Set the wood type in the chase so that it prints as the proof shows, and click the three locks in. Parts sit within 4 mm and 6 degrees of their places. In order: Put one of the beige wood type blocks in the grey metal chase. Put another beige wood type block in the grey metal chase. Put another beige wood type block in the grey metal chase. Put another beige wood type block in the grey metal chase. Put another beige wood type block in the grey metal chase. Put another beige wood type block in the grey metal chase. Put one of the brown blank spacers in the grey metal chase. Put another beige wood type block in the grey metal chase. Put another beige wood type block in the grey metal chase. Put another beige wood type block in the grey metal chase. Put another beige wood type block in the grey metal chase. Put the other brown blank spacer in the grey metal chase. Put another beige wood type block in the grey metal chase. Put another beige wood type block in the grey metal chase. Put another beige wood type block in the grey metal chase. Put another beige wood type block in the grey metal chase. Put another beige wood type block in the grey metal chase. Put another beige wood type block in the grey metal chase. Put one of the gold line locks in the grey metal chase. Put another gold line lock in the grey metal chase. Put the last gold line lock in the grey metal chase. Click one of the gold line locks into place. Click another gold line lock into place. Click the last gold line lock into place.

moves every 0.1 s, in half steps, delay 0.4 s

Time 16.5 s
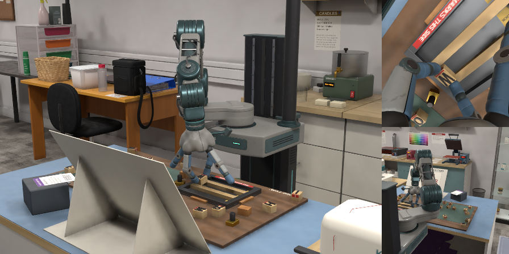C514 R505633631508599509434512426029t500476658i620500642m500524658r381500643e499527685

R498504504
R498504502
hold
hold
R500502500t500501499m500499499
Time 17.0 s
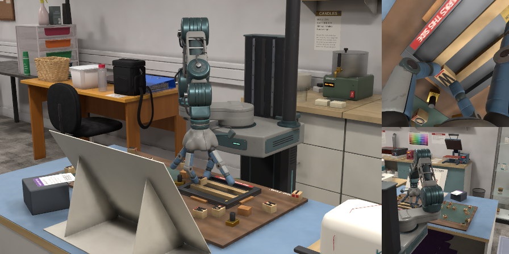C514 R505635632501600499433500426029t500476658i620500642m500524658r381500643e501526690

Rt500501500m500501500
Rt500498500m500502500
R500500500t500495500m500504500
R500496500m500504500
R500492500t500499500m500501500
R500484500t500498500i502500498m500503500r498500498
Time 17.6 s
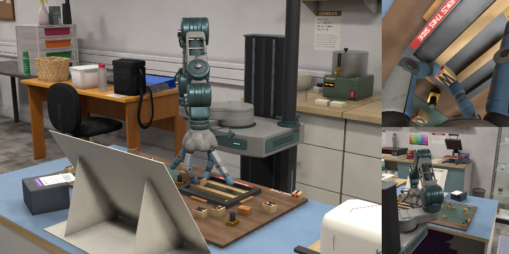C514 R505635632501600500433500426030t500475657i620500642m500524657r381500643e501526690

R502478498500498500500i503500497r497500497
R512468494500484500500i504500497r496500496
R526464489500464502500
R547472481500438502500i502500498m500501500
R565484474500414500500r499500499
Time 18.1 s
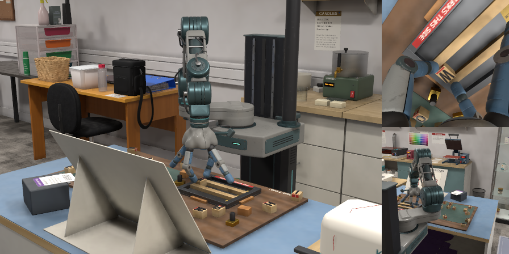C514 R505632632501600500433500425039t500470657i621500641m500529657r380500641e501525691

R575494470500400500500
R579500470500396500500
R579500468500394500500
R579500468500394500500
R579500468500394500500
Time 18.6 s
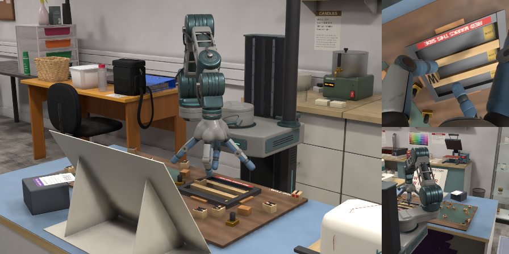C514 R518626627501600500489500401041t500470657i624500639m500530657r377500638e507524688

R579500468498394500500e539520467
R579500470498394500500e539522469
R579500470498394500500e541522469
R579500468500394502500
R579502468500394502500
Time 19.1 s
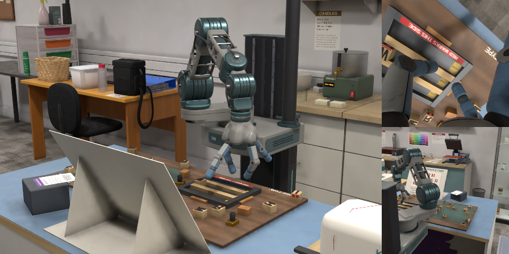C514 R539626618501600500577500436041t500470657i624500638m500530657r377500638e517527678

R579500468498394500500
R577500470498396500500
R575500470500400500500
R569500474500408500500
R551500479498432498500e529524481
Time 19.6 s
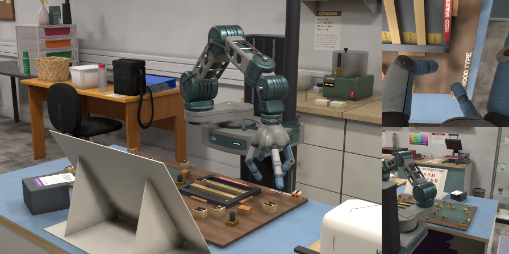C514 R560626610500600500596500528041t500470657i624500638m500530657r377500638e529533668

R530498489498458498500e516514490
R512500494498480500500e508504498
hold
R500500500500500500500
hold
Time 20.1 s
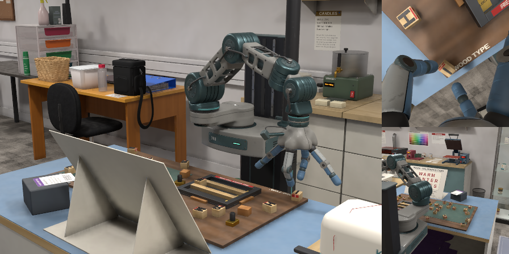C514 R575626604500600500554500584041t500470657i624500638m500530657r377500638e539538661

R500500500
hold
R500504502
R500512504500498500500
R500524510
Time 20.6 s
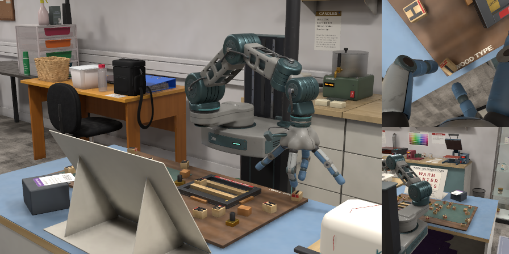C514 R576626603500600500552500585041t500470657i624500638m500530657r377500638e539538661

R502532512500496500500
R502536510
R502536504t500505500m500495500
R500528502
R500518502t500505500
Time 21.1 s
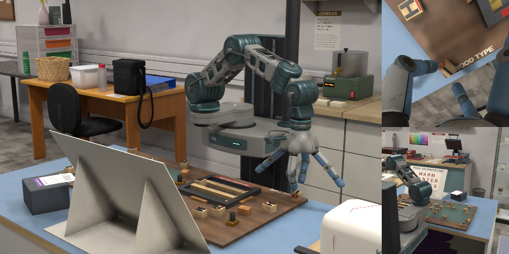C514 R576631605500600500551500586041t500470657i624500638m500530657r377500638e540539661

Rt500505500m500495500
R500502500t500505500m500495500
Rt500501500m500498500
Rt500502499i499500501m500497499r501500501
Ri498500502m500497498r503500503
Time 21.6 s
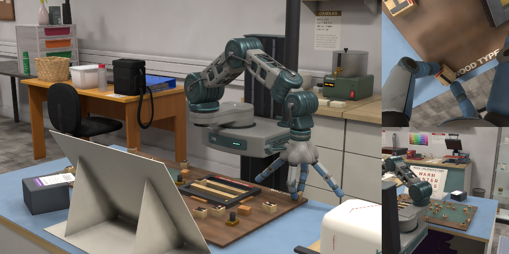C514 R576637606500600500550500587031t500475658i624500638m500525657r377500638e540541660

Ri497500503r504500503
R498498500r505500504
R498492500t500501499i498500502r505500504
R500482500
R500470500
R498460500500502500500
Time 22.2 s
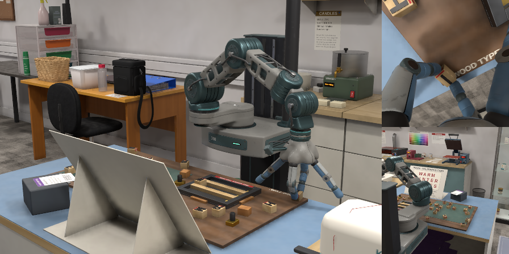C514 R576637606500600500550500587029t500477658i621500641m500525657r381500642e540541660

R488456504500516500500
R476458507500536498500
R456470515502564498500
R439480518504588498500
R429492522506602498500e449488525
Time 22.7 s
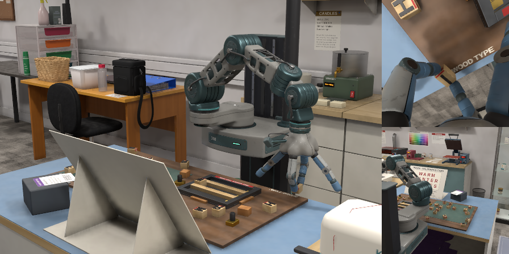C514 R575629606500600500554500584029t500476657i620500642m500524657r384500644e539537662

R427496524506606498500
R425500524506606498500
R427500522508606500500
R427500522510608500500
R427500522508608500500
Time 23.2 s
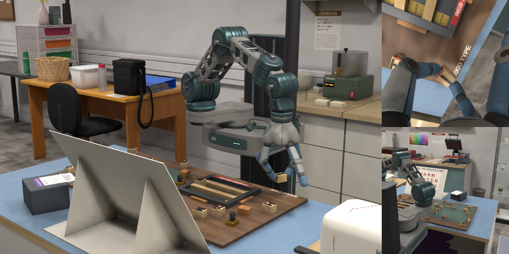C514 R560624611502600502598497521029t500476657i620500642m500524657r384500644e527532669

R425500524508608502500
R427500524510606502500
R427498522512606502500
R427500522512608502500e459494521
R427500522512608504500e461496521
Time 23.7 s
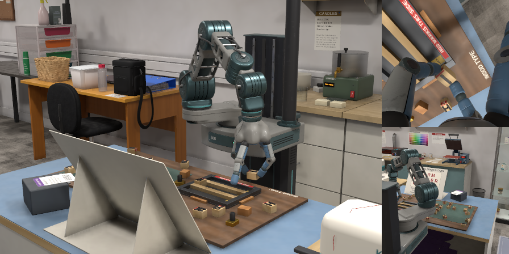C514 R540624617505600504571499430029t500476657i620500642m500524657r384500644e516527675

R427500524512606504500e463494519
R431504522512600504500e466492517
R437512520512590504500e468502515
R452518515508568504500e478504505
R470520509506542502500
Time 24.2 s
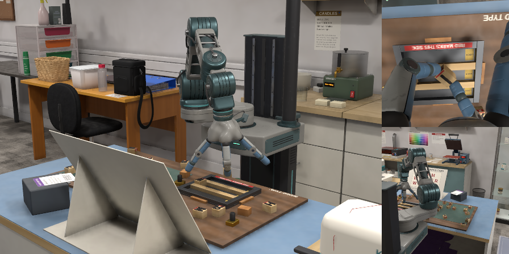C514 R521624623508599507481509402029t500476657i620500642m500524657r384500644e506525681

R488512504502520502500
hold
hold
R500500500
R500502498
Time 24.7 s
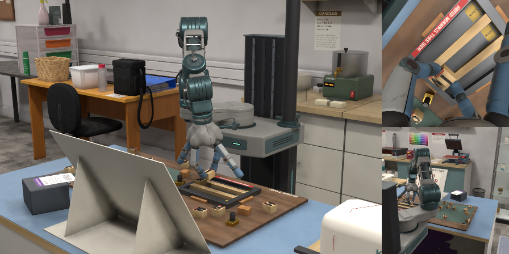C514 R511628627510599509433514427029t500476657i620500642m500524657r384500644e501525682

R500512498
R500520496
R500522498
R500518500
R498512502
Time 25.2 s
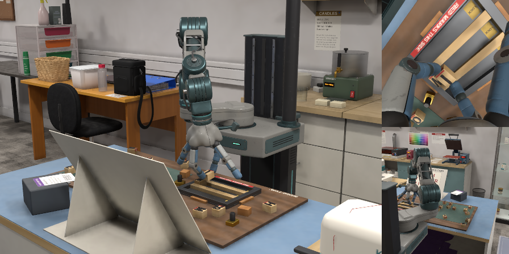C514 R511629627510599509433513427029t500476657i620500642m500524657r384500644e501526682

R496506502
R496504500500502502500
hold
R500502502494500506500
R500504506488500512500
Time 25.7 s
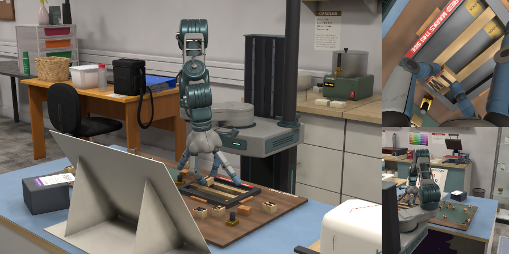C514 R510633627510599509433513427029t500476657i620500642m500524657r384500644e501527680

R500506508486500514500
R502506506488500512500
R500506504
R498504504
R496504502
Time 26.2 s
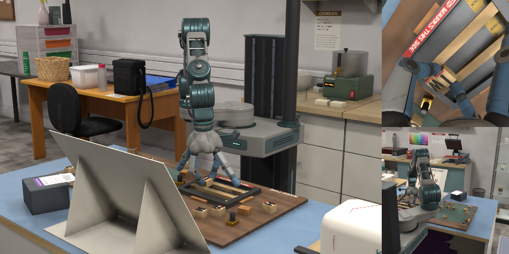C514 R510634627503600502432504427029t500476657i620500642m500524657r384500644e503526683

R498502502
hold
hold
Rm500498499
R500504500t500501500m500499500
Rt500499500m500501500
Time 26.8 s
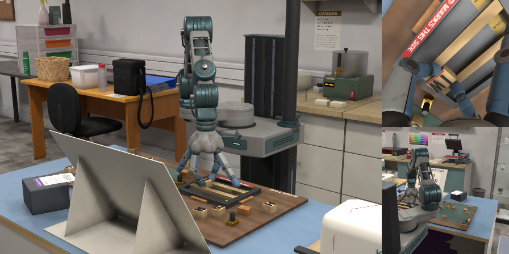C514 R510635628500600499432500427029t500476657i620500642m500524657r384500644e504525685

R500502500t500496500m500503500
R500498500
R500492500t500499500m500501500
R500484500t500497500i501500499m500503500r498500499
R498478502i502500498m500503500r495500496
R484470506500502500500i503500497r494500495
R462464513498506500500i503500497r495500496
R429472524498510498500r497500497
R403482533500514498500r498500498
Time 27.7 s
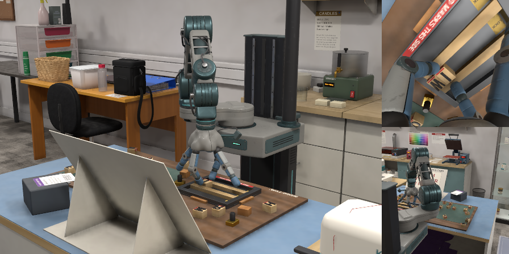C514 R509633628500600499432500427036t500472657i620500642m500527657r382500644e504524686

R385492537500518498500i501500499
R379498541500518498500
R377500543500518498500
R377500541498518498500
R383500539498518498500e449514529
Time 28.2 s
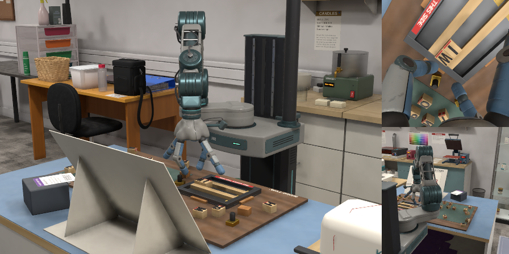C514 R493626634501600498426500433040t500470657i623500639m500529657r377500639e495521695

R393500537500516500500
R421500528500512500500
R452500515500508500500
R478500507
hold
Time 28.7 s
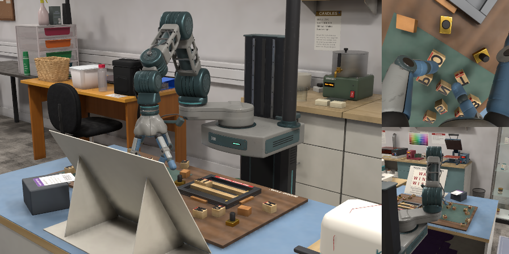C514 R461626645503600497416501446040t500470657i624500638m500529657r376500639e482523703

hold
hold
hold
R500506498
R500512496
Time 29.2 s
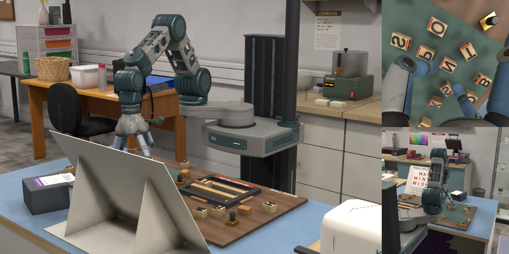C514 R452626648504600497413501450040t500470657i624500638m500529657r376500639e479523704

R500522492498502500500
R500530492
R500534494498500502500
R500534496t500504500m500496500
R500526498
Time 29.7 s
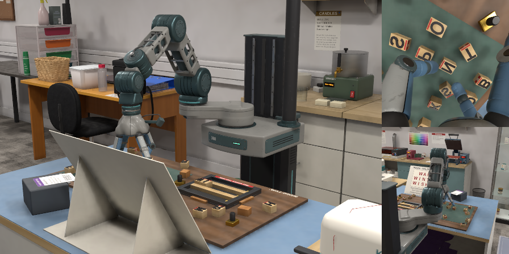C514 R452628647503600497413501450040t500470657i624500638m500529657r376500639e479524702

R500516500m500496500
R500506500t500504500m500496500
Rm500496500
Rt500499500m500500501
Rt500500499i499500501m500497498r501500501
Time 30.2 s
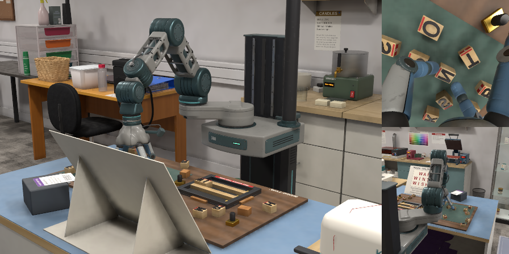C514 R452636646503600496413500450034t500474657i624500638m500526657r376500639e477527699

Rt500501499i497500502m500497498r502500502
Rt500503500i497500503m500496499r503500503
Rt500503500i496500503m500498500
R500492500i495500504r502500502
R500482500m500497499
